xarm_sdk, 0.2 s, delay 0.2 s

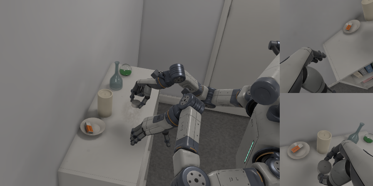R 519 -210 146, 29 36 -88, 78 -63 0, 20, tips 15 21 124, 16 69 125, 7 43 64, -10 41 57, -21 41 52. L 419 39 193, 0 0 -100, -100 0 0, 96, tips 15 12 123, 21 -106 124, 4 -106 125, -13 -107 122, -28 -104 102. Camera 381 816 987, 10 -79 -61, -98 -19 8
right.set_servo_cartesian([518.9, -209.7, 146.4, -179.8, -27.8, 50.8])
right.set_gripper_position(175)
right.move_thumb(14.9, 21.4, 124.1)
right.move_index(15.6, 69.0, 125.4)
right.move_middle(6.7, 43.4, 64.2)
right.move_ring(-9.6, 41.2, 57.2)
right.move_little(-21.5, 40.6, 51.8)
left.set_servo_cartesian([419.3, 39.4, 193.5, 180.0, 0.0, -90.0])
left.set_gripper_position(850)
left.move_thumb(15.0, 12.0, 123.1)
left.move_index(21.1, -105.6, 124.2)
left.move_middle(4.0, -106.2, 125.3)
left.move_ring(-12.6, -106.9, 121.5)
left.move_little(-28.2, -104.4, 102.2)

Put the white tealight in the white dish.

right.set_servo_cartesian([597.9, -170.2, 116.8, -179.8, -27.7, 39.4])
right.set_gripper_position(45)
right.move_thumb(17.0, 33.3, 122.1)
right.move_index(16.8, 58.1, 123.1)
right.move_middle(6.7, 44.3, 63.0)
right.move_ring(-10.6, 42.1, 56.4)
right.move_little(-21.6, 41.9, 50.6)
left.set_servo_cartesian([419.5, 39.4, 193.5, 180.0, 0.0, -90.0])
